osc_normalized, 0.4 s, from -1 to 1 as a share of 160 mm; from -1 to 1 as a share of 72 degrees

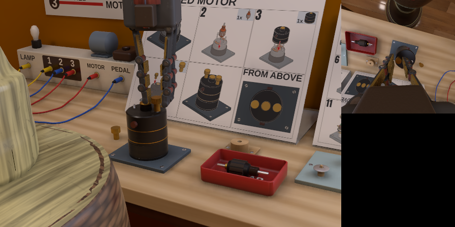R 435 13 134, -1 0 -100, -28 96 1, 26. Camera -253 -459 411, 78 51 -36, 53 -85 -5

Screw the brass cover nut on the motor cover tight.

[-0.001, 0.003, 0.002, 0.000, 0.000, 0.087, 0.60]
